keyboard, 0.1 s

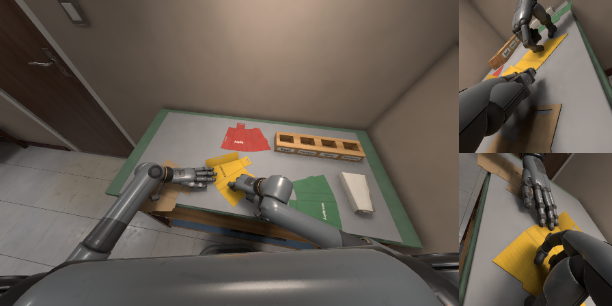R 50 623 244, -3 100 3, -76 -4 64, 29, tips 17 15 108, 27 77 109, 6 44 75, -13 40 66. L -157 656 296, 21 98 8, -94 22 -26, 28, tips 58 -103 74, 33 -142 97, 6 -153 101, -22 -145 97. Base. Camera 632, 0 81 59, 100 0 0

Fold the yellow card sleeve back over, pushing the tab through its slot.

R> a2 w2 x1 L> x15 index 0 -1 -2
